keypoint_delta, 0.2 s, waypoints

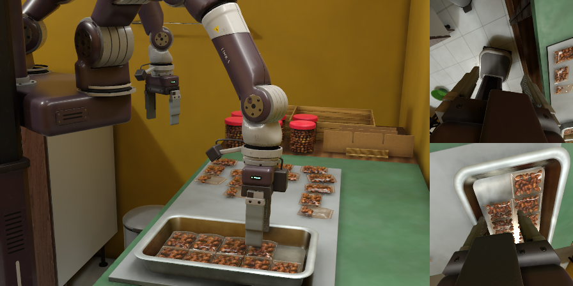R 78 394 873, -3 100 -9, -24 -9 -97, 70. L -148 329 1505, 0 100 0, 70 0 -71, 94. Base. Camera 1248, 0 26 97, 100 -1 0

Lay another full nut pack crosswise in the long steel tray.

R502479511494500508505500495 L499500500501500500501500500 B500500500
